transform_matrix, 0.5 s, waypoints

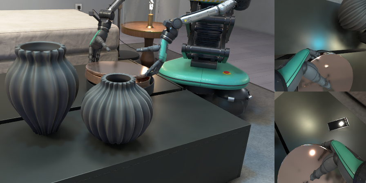R 496 -495 399, 62 49 -61, -5 -75 -66, 96, tips 15 -12 123, 22 109 123, 4 117 124, -13 119 118, -28 104 102. L 576 -258 420, 12 -86 -49, -40 -49 77, 96, tips 15 12 123, 21 -106 124, 4 -106 125, -13 -106 122, -28 -104 102. Camera 1879 26 810, -90 -21 -37, -25 97 5
right matrix: 0.786 -0.052 0.616 0.496 -0.436 -0.752 0.494 -0.495 0.438 -0.657 -0.614 0.399; gripper: 0.096; thumb: 0.015 -0.012 0.123; index: 0.022 0.109 0.123; middle: 0.004 0.117 0.124; ring: -0.013 0.119 0.118; little: -0.028 0.104 0.102
left matrix: 0.906 -0.404 0.124 0.576 -0.101 -0.492 -0.865 -0.258 0.410 0.771 -0.486 0.420; gripper: 0.096; thumb: 0.015 0.012 0.123; index: 0.021 -0.106 0.124; middle: 0.004 -0.106 0.125; ring: -0.013 -0.106 0.122; little: -0.028 -0.104 0.102

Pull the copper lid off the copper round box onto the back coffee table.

right matrix: 0.826 -0.226 0.515 0.508 -0.529 -0.626 0.573 -0.500 0.193 -0.746 -0.637 0.406; index: 0.020 0.102 0.125; middle: 0.004 0.120 0.123; ring: -0.013 0.119 0.117
left matrix: 0.908 -0.402 0.116 0.573 -0.095 -0.467 -0.879 -0.264 0.408 0.787 -0.462 0.423; gripper: 0.088; middle: 0.003 -0.095 0.127; ring: -0.013 -0.102 0.123
